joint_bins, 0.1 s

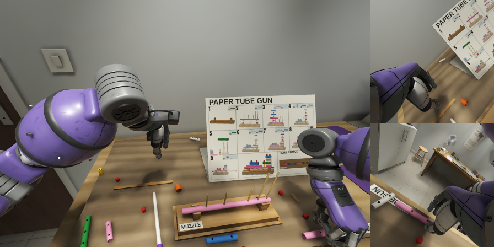R joints 124 54 -109 94 107 -108 -155, 418 -314 44, 0 0 -100, -97 -25 0, 27, tips 15 25 125, 24 68 126, 6 68 126, -10 40 66. L joints 97 39 -48 124 51 -108 61, 502 123 185, 0 0 -100, -100 1 0, 27, tips 15 -26 124, 23 -68 126, 6 -68 125, -10 -40 66. Torso joints 372. Base. Head 7 30. Camera 193 12 455, 86 11 -50, 13 -99 0

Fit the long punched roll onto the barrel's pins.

128 128 128 126 127 128 126 73 128 128 128 128 128 128 128 128 128 128 128 128 128 128 128 128 128 128 128 72 128 128 128 128 128 128 128 128 128 128 128 128 128 128 128 128 128 128
